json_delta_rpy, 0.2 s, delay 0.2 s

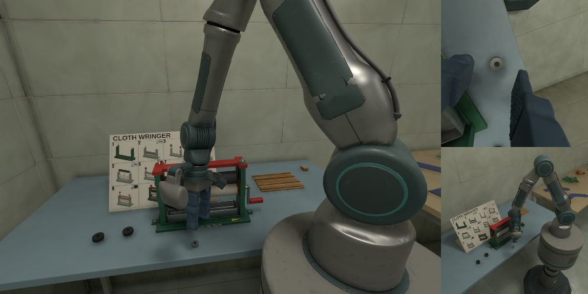R 170 343 92, -18 7 -98, -91 38 19, 46. Base. Camera -294 220 481, 94 8 -33, 8 -100 -2

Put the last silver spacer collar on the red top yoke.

{"arm": {"position": {"x": 1.2, "y": 2.0, "z": -12.0}, "grip": 0.28}}
